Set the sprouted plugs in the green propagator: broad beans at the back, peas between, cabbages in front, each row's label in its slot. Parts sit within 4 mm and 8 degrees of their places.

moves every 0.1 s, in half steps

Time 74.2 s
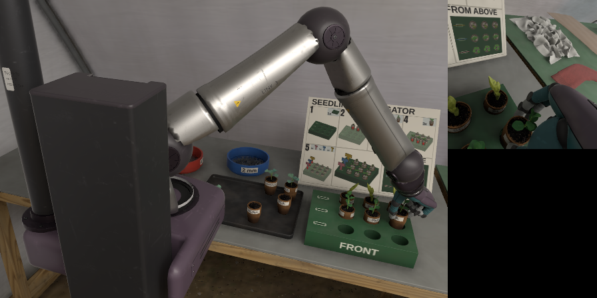C526 R623646455491597523594500535033t516521624i524569626m506569625r490543556l478542551e545529424

R498532499
R496524498
R496514498
R496508498t501512498i499492498m500496499
Rt500504500i500497500m500499500
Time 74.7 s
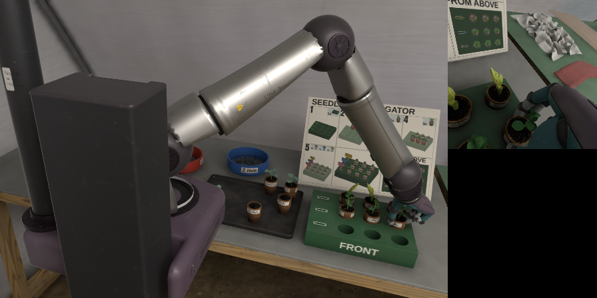C526 R623650455492597523594500535033t516521624i524569626m506569625r490543556l478542551e547532423

R498498499t500499500i500501500m500501500
Rt500497500i500503500m500503500
Rt500495500i500505500m500505500
Rt500490500i499512499m500511500r500500503l501498504
Rt500495500i499509499m500508500r500499504l500499503
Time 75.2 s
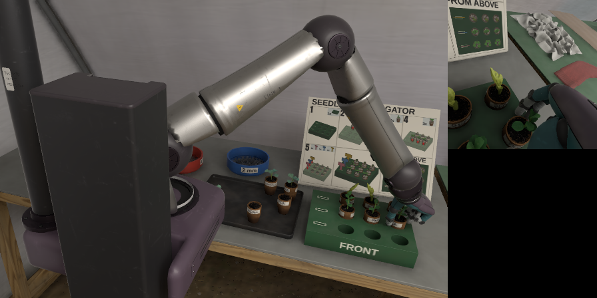C526 R623650455491597523594500535045t515515624i525576626m506576625r490542557l478541552e547532423

Rr500498507l501498506
Ri500501500r500499504l500500503
Ri500499500r500501503l500500503
Rr500500502l500500502
R496496500r500500502
R494494499
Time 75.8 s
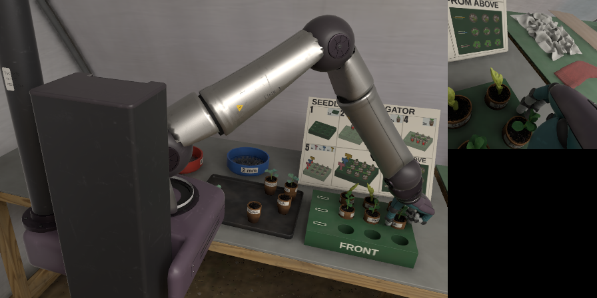C526 R623650455491597523594500535052t515513624i524580625m506580625r490541564l478540558e547532423

Rr500500502l501500501
Rr500499501
Rr500499501l501499501
R498498499
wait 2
R498476499
R496448498
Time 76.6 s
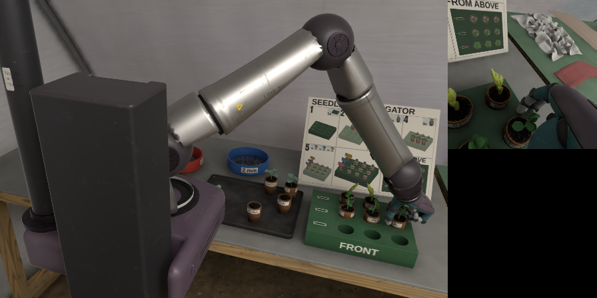C526 R622649455491597523594500535052t515513624i524580625m506580625r490540566l479539560e547532423

R492412502
R482386508500502500500
R460376524
R437378541500504500500
R409396558
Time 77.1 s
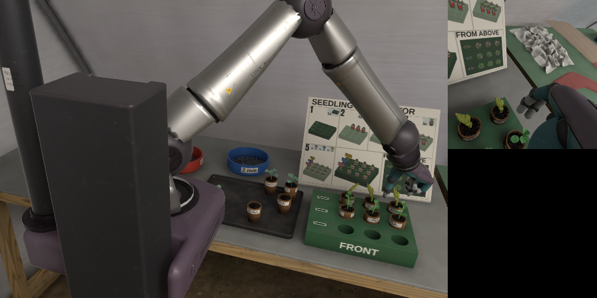C526 R618630458492597523594500534052t515513624i524580625m506580625r490540566l479539560e536518426

R391418570500504500500e396422532
R376442580499504502500e400434529
R369464586499504502500e407444524
R365482588499506502500e420454513
R366496586500506500500e438464505
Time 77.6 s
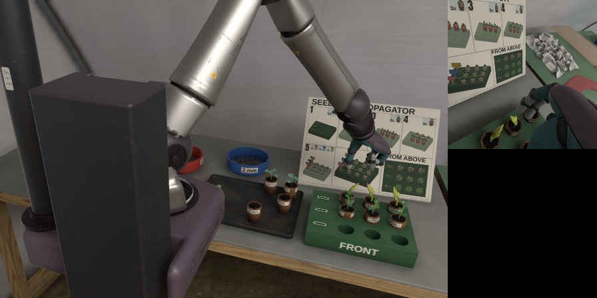C526 R594619475493597523595500531052t515513624i524580625m506580625r490540566l479539560e517505430

R378508577e442478518
R394516565e434492550
R406520556499502502500e421504578
R404528559499504502500e404516600
R398536565e388530612
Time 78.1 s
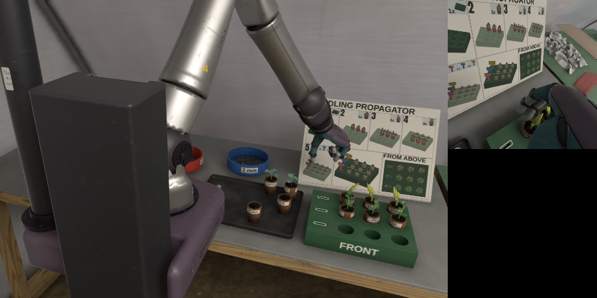C526 R574622488493597523596501529052t515513624i524580625m506580625r490540566l479539560e504503440

R397546567500504500500e385544615
R405554562e388554610
R426556548501502498500e408560593
R450556532e430560578
R472544519e456548556
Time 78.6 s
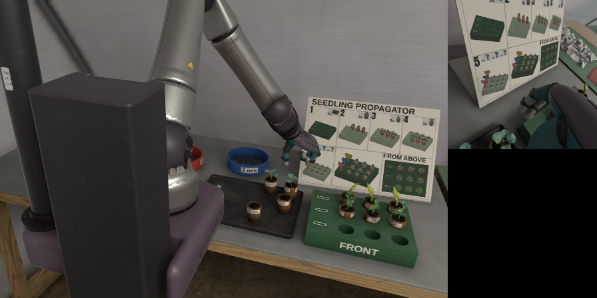C526 R559633498493597523596500527052t515513624i524580625m506580625r490540566l479539560e485513460

Re477530533
hold
hold
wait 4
R502500496
R502502496
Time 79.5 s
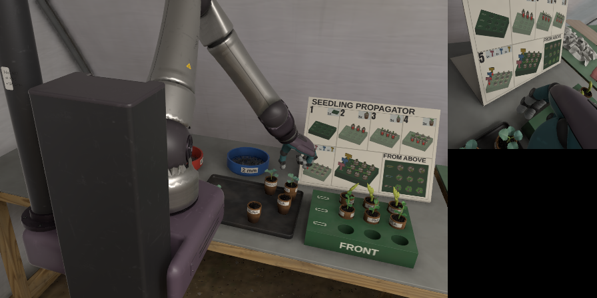C526 R558635499493597523596500527052t515513624i524580625m506580625r490540566l479539560e482516464

hold
hold
hold
R501500498
R501514498
R501530498
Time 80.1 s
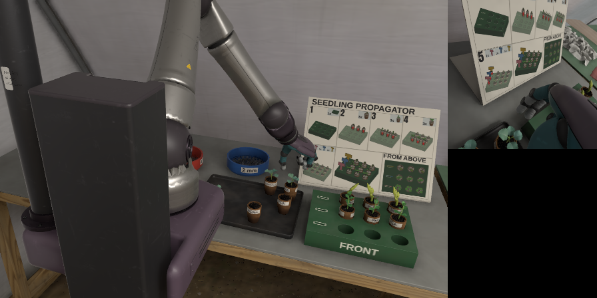C526 R558636499493597523596500527052t515513624i524580625m506580625r490540566l479539560e482517465

R501552498
R500566500e489570553
R501572498e489576553
R499570497e491576550
R499560497e492566539
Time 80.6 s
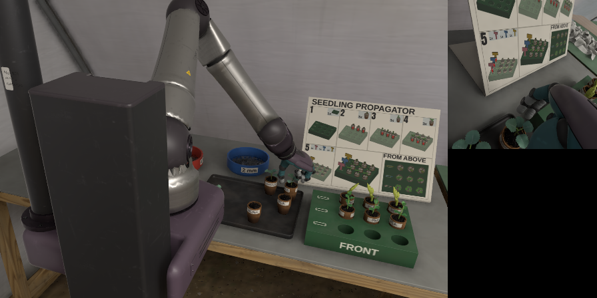C526 R558649499493597523596500527052t515513624i524580625m506580625r490540566l479539560e481529474

R499546497t500505500i500495500m500495500e493552530
R501532498e496536520
R501520498t500505500i500495500m500495500e498524512
Rt500504500i500495500m500495500e499512506
Rt500504500m500495500
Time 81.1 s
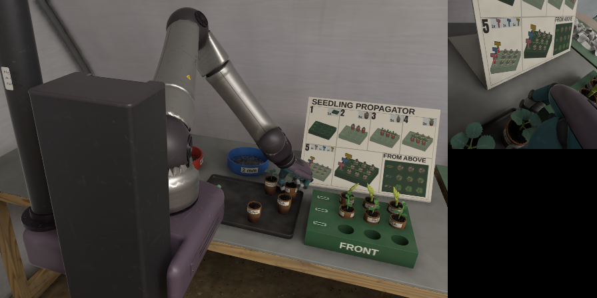C526 R558654499493597523596500527039t515519624i524573625m506573625r490540566l479539560e480537478

Rt500504500i500496500m500495500
Rt500504500i500496500m500495500
Rt500499500i500496500m500501500
Rt500504499i500499500m500499499
Rt500510498i499498499m500496498r500500498l500501498
Rt501514497i499496499m500494498r500500497l500500497
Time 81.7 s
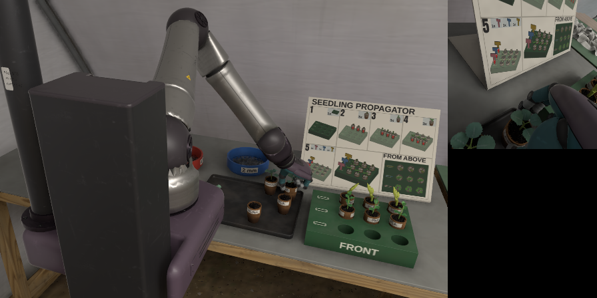C526 R558654499493597523596500527035t515521624i524571625m506571625r490540566l479539559e480537478

Ri499495499r500500497
Ri499494499m500494499r500500497l501500497
R501496498t500512498m500493499r500500497
R499476497r500500497l501501498
R500450496t501513498i500493499m500493498r500500497l500500498
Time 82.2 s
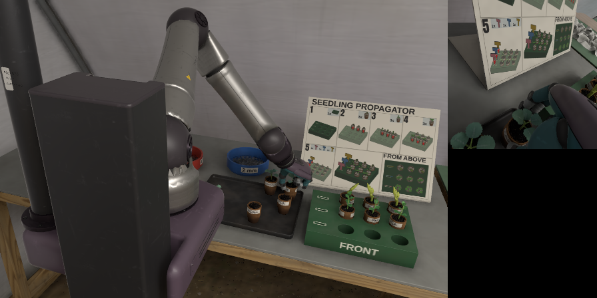C526 R558654499493597523596500527033t515522624i523570625m506570625r490540561l479539555e480536477

R506412489l500500498
R512382477500502500500t501514497r500501497l500500498e525376416
R527368451l500501498e543362389
R542368423e557364371
R559390393500502500500e566388372
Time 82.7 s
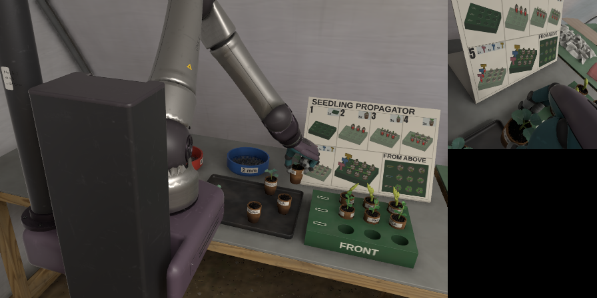C526 R561634494494597523597500526033t515522624i524570625m506570625r490541557l479540552e485515462

R571414370r499501499l500501499e572414382
R579446356500502500500e574446406
R583472349500502500500e575474434
R584504347r500502499l500501500e582504467
R581530353500502500500e590530494
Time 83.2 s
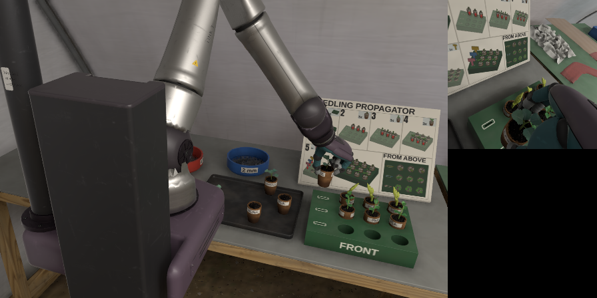C526 R575623468494597523597500525033t515522624i524570625m506570625r490542556l478542551e498505445

R568556371e598554517
R555574396500502500500
R537578429
R520572459
R507550479
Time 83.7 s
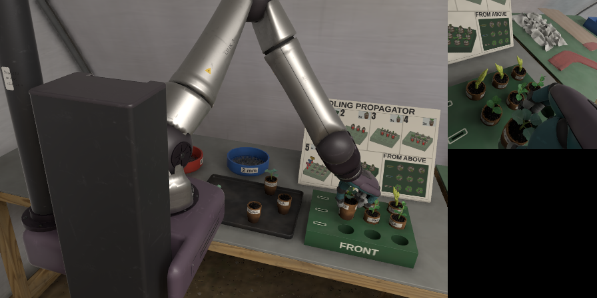C526 R586636449494597523597500524033t515522624i524570625m506570625r490543556l478542551e515516450

hold
hold
R499502497
hold
hold
hold
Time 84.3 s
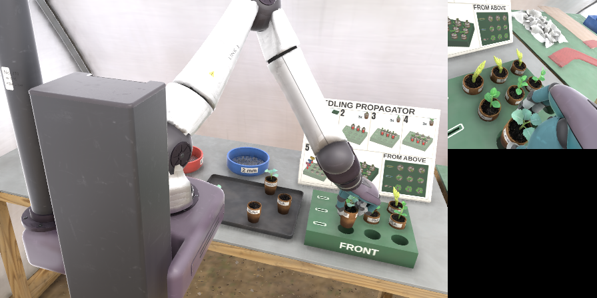C526 R586639448494597523597500524033t515522624i524570625m506570625r490543556l478542551e517520452

hold
R498498499
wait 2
R498508499
R498520499
R498534499
R498540499
R499542497
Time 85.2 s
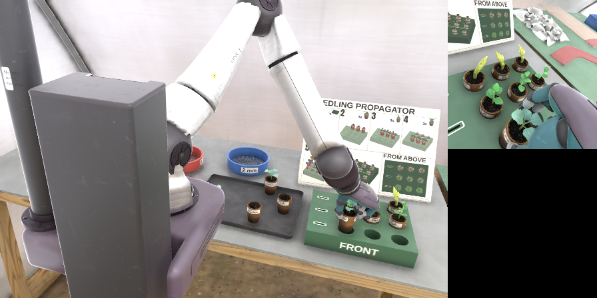C526 R586643448494597523597500524033t515522624i524570625m506570625r490543556l478542551e519523454

R499540497
R499532497
R498524499
R499516497
R498510499t501510498i499495499m500495498
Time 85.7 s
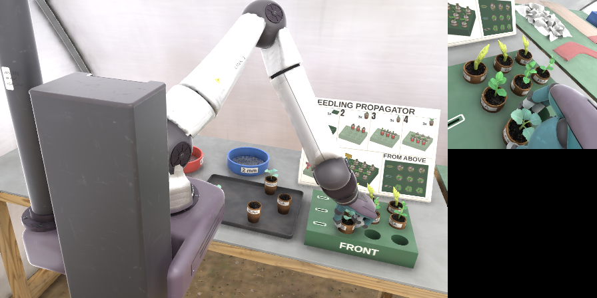C526 R586650448494597523597500524033t515522624i524570625m506570625r490543556l478542551e522529457

R498502499t500503500i500498500m500498500
R498498499t500499500i500501500m500501500
R498496499t500497500i500503500m500503500
Rt500495500i500505500m500505500
Rt500491500i500510500m500510500r500498504l501498503
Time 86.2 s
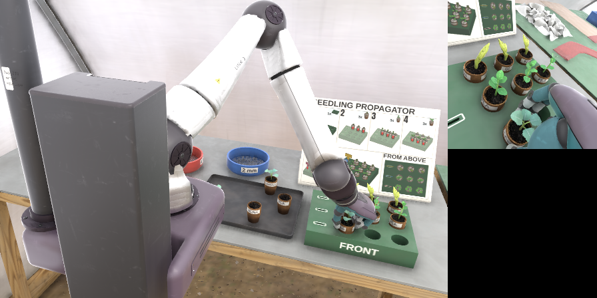C526 R586650448494597523597500524040t515519625i524573626m506573625r490543556l478542551e522529457

Rt500494500i499507500m500508500l500499503
Rt500497500m500504500r500498507l500499504
Rr500500504l500499502
R499494497r500500504l501498504
R499474497r500500502l501499504
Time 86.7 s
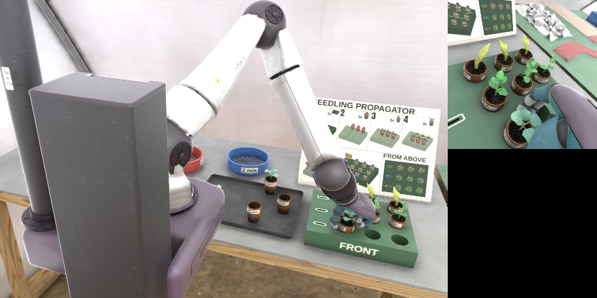C526 R586650448494597523597500524052t515513625i523580626m506580625r490541563l478540556e522529457

R496450498r500500502
R489422503500496500500r500500502
R476402507500494500500l500500501e445406450
R447396519500486500500r500499501e424396443
R417398530500480500500
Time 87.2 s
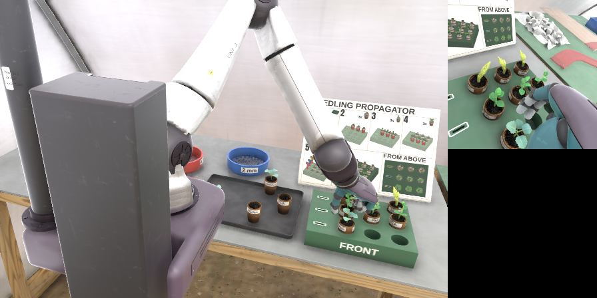C526 R584638449494597523597500526052t515513625i523580626m506580625r490541566l479539559e514516451

R389414540500474500500
R369430547500468500500
R359448550500462500500
R352462554502458501500
R349474554501456503500
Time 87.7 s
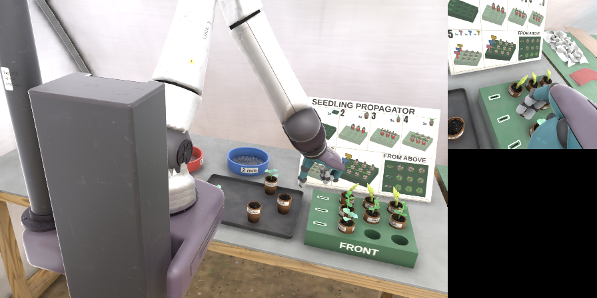C526 R563624457490597522590499543052t515513625i523580626m506580625r490540566l478539559e495500440

R347482555501454503500
R347492555499454502500
R347498555500454500500
R347508555500456500500
R348516553502458501500
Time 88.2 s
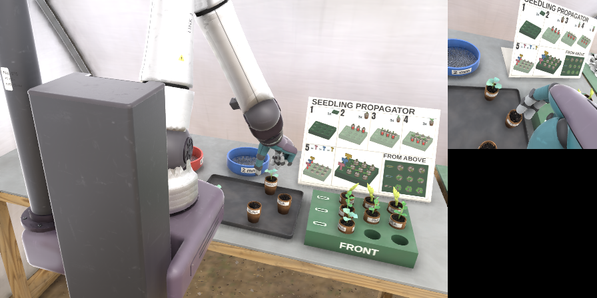C526 R531621470484597517572500570052t515513625i523580626m506580625r490540566l478539559e481494432

R350526553502460501500
R356534551501464503500
R372544546500472500500e451526553
R391552536500478500500
R422556526500484500500
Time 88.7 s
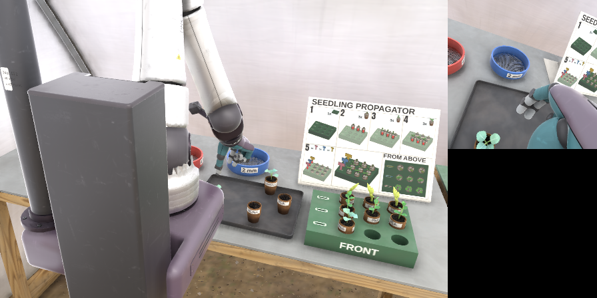C526 R504628480480597513554500584052t515513625i523580626m506580625r490540566l478539559e472497439

R451554514
R476538507
hold
hold
R499502497
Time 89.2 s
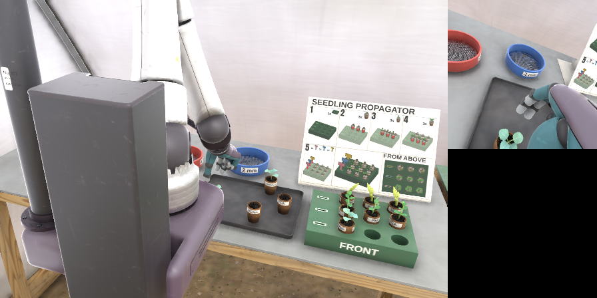C526 R498635482479597512551500586052t515513625i523580626m506580625r490540566l478539559e468503449

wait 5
R504498497
hold
hold
hold
hold
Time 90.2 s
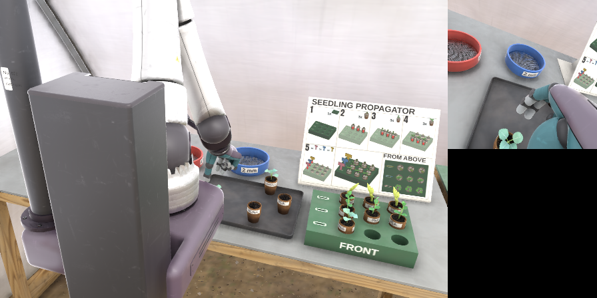C526 R498635482479597512551500586052t515513625i523580626m506580625r490540566l478539559e468503449

R501516498
R502532496
R502554496
R502568496
R502574496
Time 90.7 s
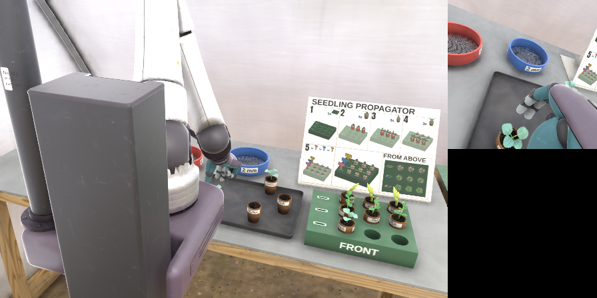C526 R498642482479597512551500586052t515513625i523580626m506580625r490540566l478539559e467511458

R502572496
R499560497e505572562
R500546496t500505500i500495500m500495500e507556545
R499532497e507538529
R501520498t500505500i500495500m500495500e503526520
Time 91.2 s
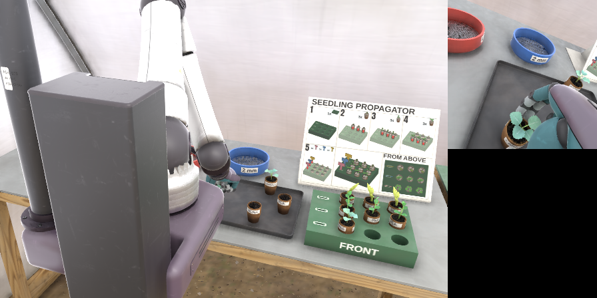C526 R498653482479597512551500586044t515517625i523576626m506576625r490540566l478539559e468524470

Rt500505500i500494500m500495500e501514510
Ri500494500m500495500
Rt500504500i500494500m500495500
Rt499500500i500499500m500495500
Rt500503499i500498499m500499499
Rt500509498i500495498m500497498r500500498l501500499
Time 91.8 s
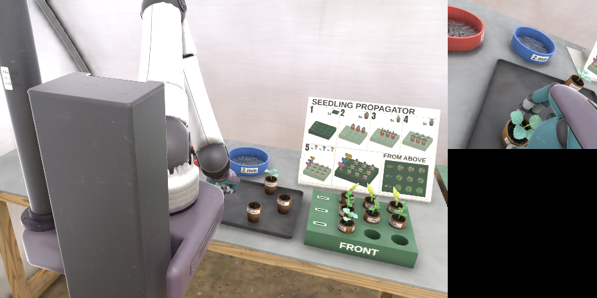C526 R498654482479597512551500586036t515519625i524571626m506570626r490540566l478539559e468526471

Rt501515497i499493498m500495498r500500497l501500497
Rt501516497i499493499m500494498r500500497
Ri499493499r500500497l501500497
Rm500494498r500500497
R502496496i499492498r500500497l500500498
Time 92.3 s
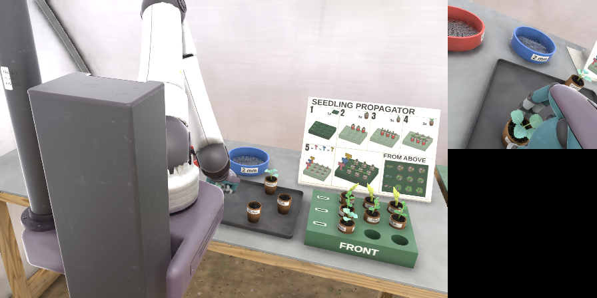C526 R498654482479597512551500586034t515521624i524570625m506570625r490540562l479539556e468526471

R502476496r500500497l500500498
R505454496
R515428493t502514497r500501497l500501498
R535410485500504500500
R569402474500508500500
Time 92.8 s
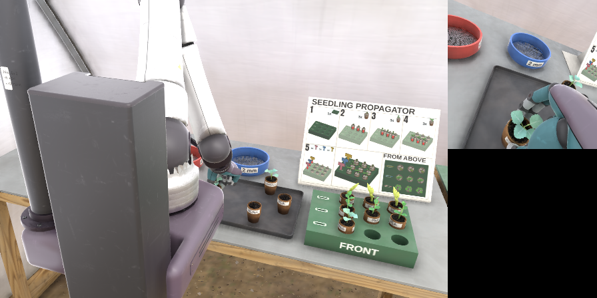C526 R500646481479597512551500586034t515521624i524570625m507570625r490540558l479540553e469516464

R603400461500512500500r500501499l500501499
R629408452500516500500e581414389
R644416444500518500500e580432396
R653426442500520500500r499501499l500501499
R657434438500522500500
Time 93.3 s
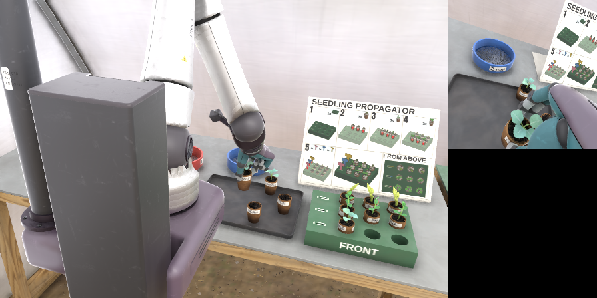C526 R522628473480597515559500581034t515521624i524570625m507570625r490541557l478541552e482500444

R660444437500526500500
R661452435498526499500
R662458438498528499500
R663466436498528499500
R664474437500528500500
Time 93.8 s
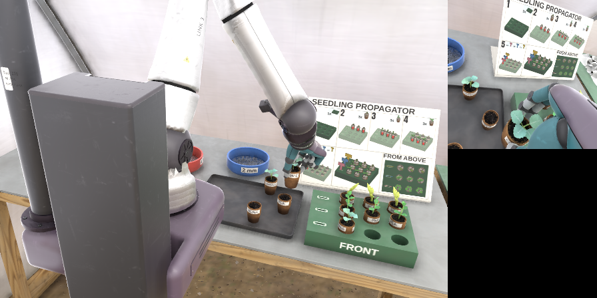C526 R553619462483597517572500569034t515521624i524570625m507570625r490542556l478542551e493499438

R665484435500526500500
R665498435500526500500e595554531
R663512436500524500500e604566532
R656534440501522498500e614580528
R645556443501520498500
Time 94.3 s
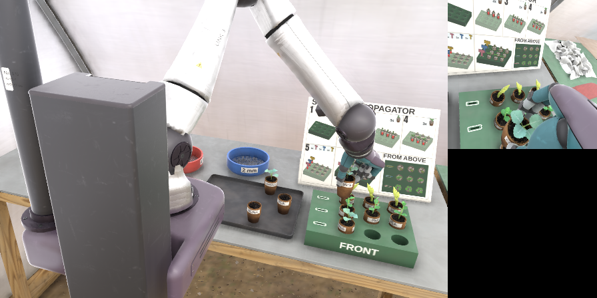C526 R584619450486597520583501556034t515521624i524570625m507570625r490542556l478542551e512509443

R619582453501516498500
R588596464501512498500
R553596479501508498500
R526580489501506498500
R509554496
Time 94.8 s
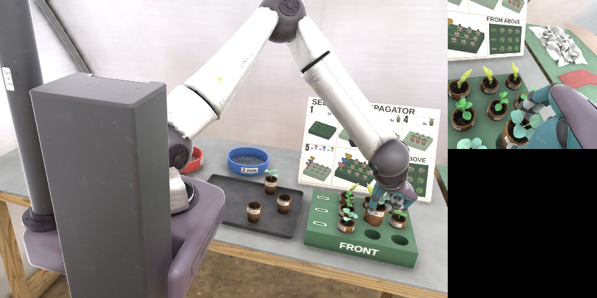C526 R602636443487597521587500550034t515521624i524570625m507570625r490542556l478542551e530525445

hold
hold
hold
hold
hold
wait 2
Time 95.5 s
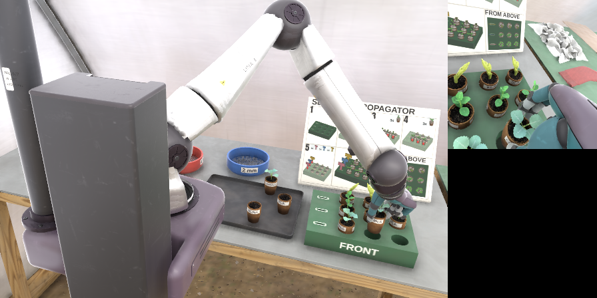C526 R602639443488597521587500549034t515521624i524570625m507570625r490542556l478542551e532527445

R496498500
hold
hold
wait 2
R496508498
R496520498
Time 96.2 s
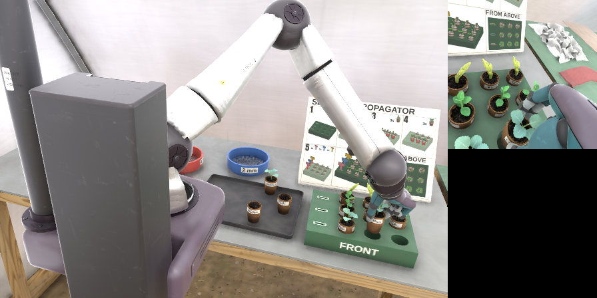C526 R602640444488597521587500549034t515521624i524570625m507570625r490542556l478542551e532527445

R496532498
R498540499
R499540497e517532511
R497540496
R497532496
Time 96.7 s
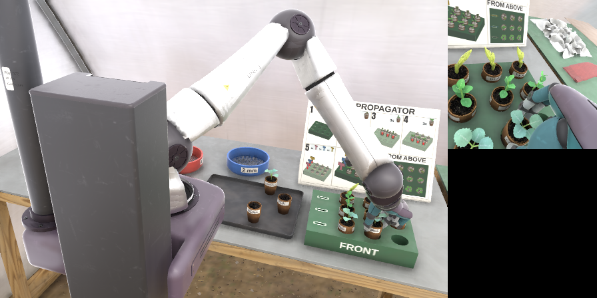C526 R602647444488597521587500549034t515521624i524570625m507570625r490542556l478542551e535532446

R496524498
R498516499
R498510499t501511498i499494499m500496499r500501500
R498502499t500504500i500498500m500498500
Rt500499500i500501500m500501500r500499500
R496494498t500497500i500503500m500503500r500499500
